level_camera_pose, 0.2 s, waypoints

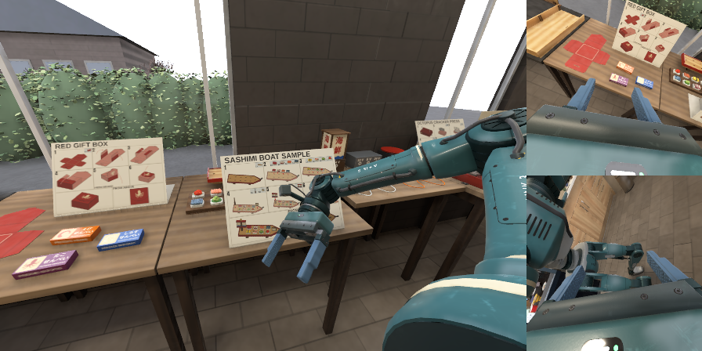R 42 328 275, -54 45 -71, -51 50 70, 110. L -572 126 136, -36 54 76, 90 -1 44, 66. Base. Head -30 25. Camera 1241, 0 42 91, 100 0 0
R510582319446545429449550570110 L357531284464554576590499544066 B500500500 E500500

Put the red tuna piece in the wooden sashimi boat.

R510582319445544429449550570110 L357532284464554576590500543066 B526479477
